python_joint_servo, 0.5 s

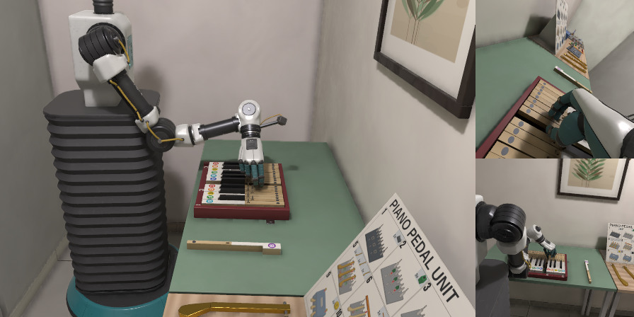R joints 27 0 80 -42 -101 88, 498 -348 60, 9 -7 -99, -11 -99 6, 16, tips 15 31 124, 24 62 126, 7 62 125, -10 41 58, -22 41 52. Torso joints 354. Base. Camera 334 -1485 665, 8 91 -42, 100 -8 2
arm.servo_j([0.473, -0.002, 1.392, -0.734, -1.763, 1.544])
arm.gripper.move(0.016)
arm.move_thumb(0.015, 0.031, 0.124)
arm.move_index(0.024, 0.062, 0.126)
arm.move_middle(0.007, 0.062, 0.125)
arm.move_ring(-0.010, 0.041, 0.058)
arm.move_little(-0.022, 0.041, 0.052)
torso.move(0.354)
base.move(0.000, 0.000, 0.000)

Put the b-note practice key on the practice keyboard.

arm.servo_j([0.488, 0.033, 1.475, -0.714, -1.838, 1.470])
arm.gripper.move(0.019)
arm.move_thumb(0.015, 0.030, 0.124)
arm.move_index(0.024, 0.064, 0.126)
arm.move_middle(0.007, 0.063, 0.125)
arm.move_ring(-0.010, 0.041, 0.064)
arm.move_little(-0.021, 0.039, 0.060)
